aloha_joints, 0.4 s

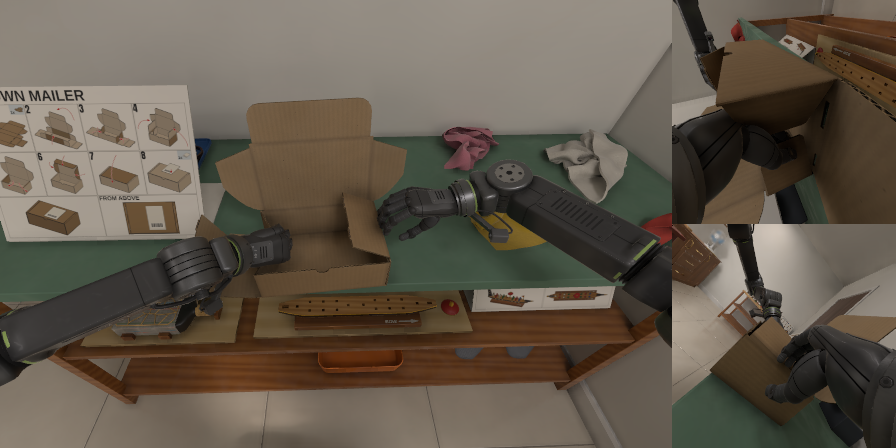R joints 62 50 -67 85 144 -62 -87, 511 -121 80, 3 59 -80, -11 80 59, 33, tips 13 13 104, 18 57 104, 3 61 104, -11 66 102, -23 67 92. L joints 48 52 -66 122 -150 40 152, 529 102 32, 80 7 -59, -6 100 3, 0, tips 13 -30 104, 17 -43 106, 4 -40 104, -11 -40 102, -21 -37 91. Torso joints 596. Base. Head -2 45. Camera 133 -4 488, 70 -2 -71, -3 -100 0
[0.838, 0.914, -1.150, 2.123, -2.617, 0.699, 2.650, 0.00, 0.013, -0.030, 0.104, 0.017, -0.043, 0.106, 0.004, -0.040, 0.104, -0.011, -0.040, 0.102, -0.021, -0.037, 0.091, 1.076, 0.879, -1.173, 1.488, 2.511, -1.084, -1.524, 0.41, 0.013, 0.013, 0.104, 0.018, 0.057, 0.104, 0.003, 0.061, 0.104, -0.011, 0.066, 0.102, -0.023, 0.067, 0.092, 0.596, 0.000, 0.000, 0.000, -0.029, 0.790]

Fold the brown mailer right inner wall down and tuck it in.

[0.821, 0.906, -1.149, 2.111, -2.650, 0.679, 2.653, 0.00, 0.014, -0.047, 0.098, 0.016, -0.033, 0.102, 0.003, -0.040, 0.104, -0.010, -0.040, 0.101, -0.022, -0.038, 0.091, 1.301, 0.854, -1.380, 1.666, 2.063, -0.953, -1.141, 0.54, 0.012, 0.013, 0.104, 0.017, 0.073, 0.106, 0.004, 0.066, 0.106, -0.011, 0.066, 0.102, -0.023, 0.068, 0.092, 0.595, 0.000, 0.000, 0.000, -0.028, 0.790]
